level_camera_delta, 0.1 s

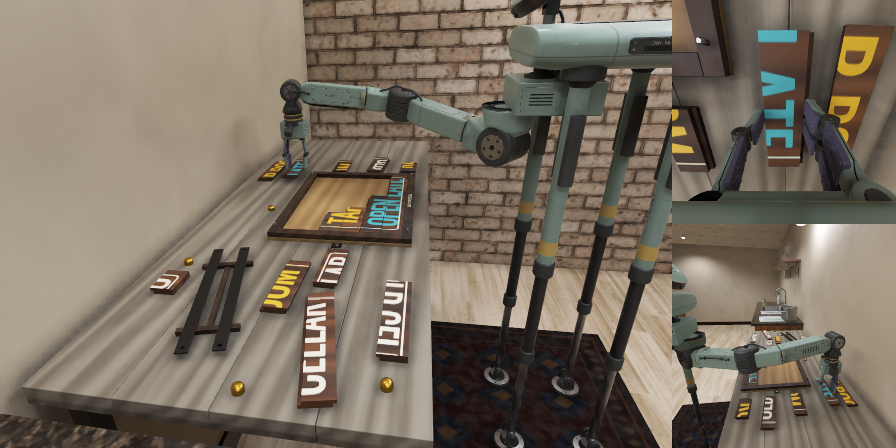R -155 443 1459, 0 100 0, -98 0 18, 48. Base. Camera 479, -2 42 91, 100 4 0

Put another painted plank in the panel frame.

R513472489500500500490 B500500500
